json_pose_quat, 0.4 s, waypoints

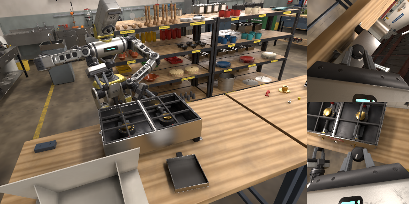R 497 -260 257, 57 5 -82, 9 -100 0, 32. L 565 21 88, 94 19 -29, 17 47 87, 32. Base. Camera 1458 -627 689, -70 52 -50, 62 78 -6
{"right": {"position": [0.497, -0.260, 0.257], "rotation": [0.013, -0.953, -0.043, -0.300], "gripper": 0.032}, "left": {"position": [0.565, 0.021, 0.088], "rotation": [0.468, 0.361, 0.718, 0.369], "gripper": 0.032}, "base": [0.000, 0.000, 0.000]}

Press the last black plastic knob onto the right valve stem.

{"right": {"gripper": 0.022}, "left": {"position": [0.608, 0.003, 0.088], "rotation": [0.468, 0.362, 0.713, 0.377], "gripper": 0.000}}
